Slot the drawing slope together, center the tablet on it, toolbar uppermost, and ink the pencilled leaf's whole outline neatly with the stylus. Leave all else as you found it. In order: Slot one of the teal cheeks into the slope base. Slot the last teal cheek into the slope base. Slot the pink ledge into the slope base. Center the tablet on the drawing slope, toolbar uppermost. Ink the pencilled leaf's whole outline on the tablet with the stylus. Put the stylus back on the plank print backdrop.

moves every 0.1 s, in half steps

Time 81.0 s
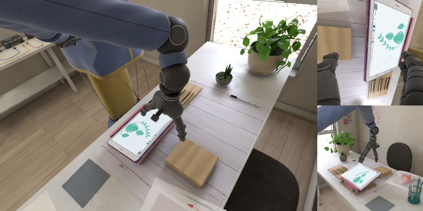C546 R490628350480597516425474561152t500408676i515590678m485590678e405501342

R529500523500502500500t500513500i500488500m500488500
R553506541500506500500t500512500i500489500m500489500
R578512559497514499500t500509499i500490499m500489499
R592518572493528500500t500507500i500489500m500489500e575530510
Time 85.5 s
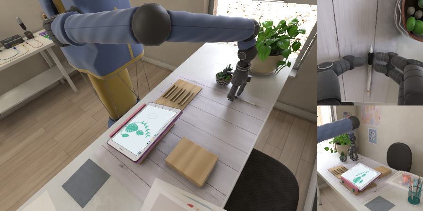C546 R585669418500600500564500577020t500478658i515520660m485521660e488548383

R499506503
R498508501
R498508501
R498506501
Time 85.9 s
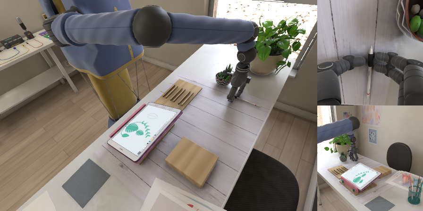C546 R585671418500600500564500577020t500478658i515520660m485521660e489550383

R499506503
R499506503
R499498503
hold
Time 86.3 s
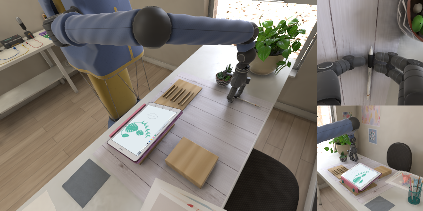C546 R585671418500600500564500577020t500478658i515520660m485521660e489550383

hold
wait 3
Rt500506500i500495500m500496500
hold
Ri500495500m500496500
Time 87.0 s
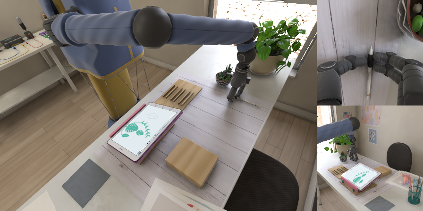C546 R585671418500600500564500577011t500483658i515516660m485517660e489550383

Rt500503500i500495500m500496500
R499500503t500503500i500495500m500496500
Rt500498500i500499500m500496500
Rt500502498i500497499m500498499
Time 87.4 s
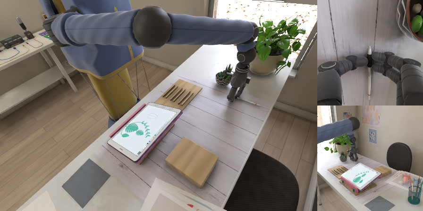C546 R585671418500600500564500577008t500483658i515513660m485514660e489550383

Rt500509494i500493495m500493496
Rt500516491i500488493m500489494
Rt500515491m500489494
Rt500515492i500487494m500488495
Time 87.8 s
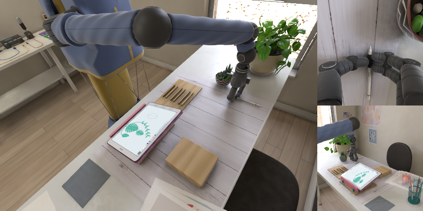C546 R585672418500600500564500577004t500486657i515512659m485513659e489550383

Rm500488494
R500500500
hold
hold
Rt500513493i500488494m500489495
R499500503t500510494i500490495m500491496
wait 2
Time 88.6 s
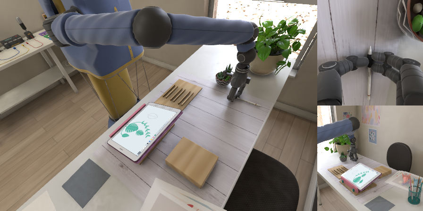C546 R585672418500600500564500577004t500486657i515512660m485513659e489550383

R497476502
R488452500501496497500
R461432492498484489500
R430428483498472480500e414434411
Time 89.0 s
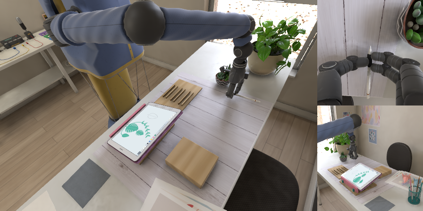C546 R582664417503600499560499580003t500486658i515511659m485512659e484544378

R408438477497462474500t500512494i500489495m500491496e391424399
R399456477496458472500e382442399
R398468480497458471500t500513492m500490495e375466399
R398470480498458473500t500514492i500488494e367480401
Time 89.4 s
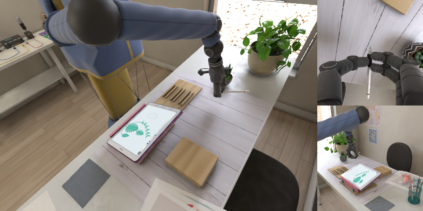C546 R562654412523597500533492594003t500486658i515511660m485512659e459530356

R400468479498456473500e361490407
R403470480497458474500e358500413
R409472478497460474500t500515490i500487492m500489493e358510422
R413478481498460476500e354522427
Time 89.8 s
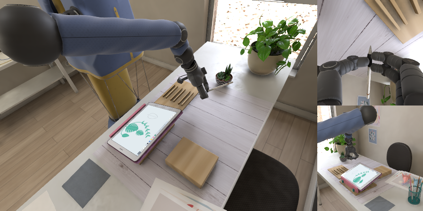C546 R540647407543590508497492600002t500486659i515511660m485512660e430529338

R415478480498460476500e348532433
R420480481498462476500i500486492m500487493e346540441
R420482481497462474500e342546450
R420484481498462476500e341550460
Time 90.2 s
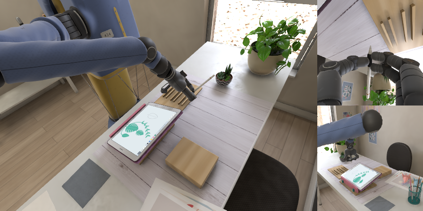C546 R523643403555581520469498595002t500486659i515511660m485512660e398535326

R419484480499464478500e341550472
R416486479499464478500
R413488481499466478500
R412490479497466479500
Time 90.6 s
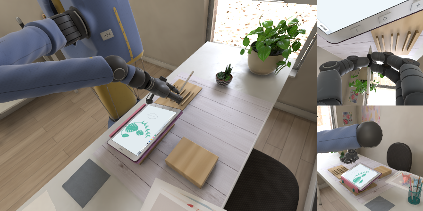C546 R504640399561572533446507584002t500486659i515511660m485512660e364545322

R409494478496464477500e341552513
R406498478497460474500e343552523
R405500476498458473500e352554532
R403502475498458473500e365548538
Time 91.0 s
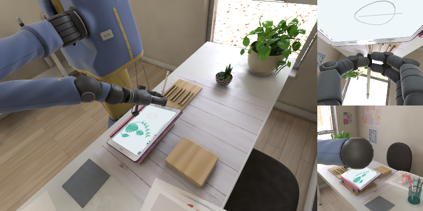C546 R484640394562562549427521565002t500486659i515511660m485512660e333556326

R405506476497462474500
R423512482498474485500
R448522486500488496500
R479526491
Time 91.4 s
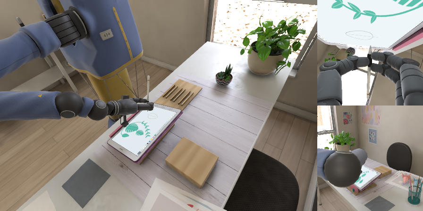C546 R471642390560556557421530553002t500486659i515511660m485512660e313563333

R498526497
R503514501
R501502502
hold
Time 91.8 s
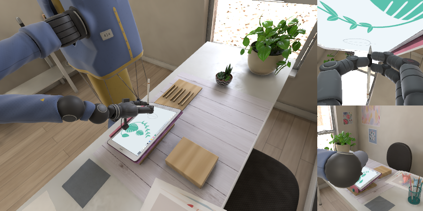C546 R470646389559556558420529553002t500486659i515511660m485512660e314564332

hold
hold
hold
R502496503
hold
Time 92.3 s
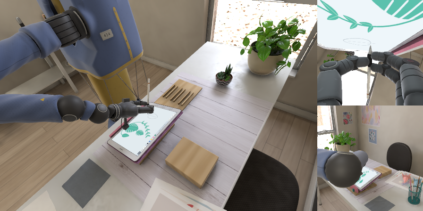C546 R470646389559556558420529553002t500486659i515511660m485512660e314564332

hold
R502498503
R503502505
R505506504
R504508502
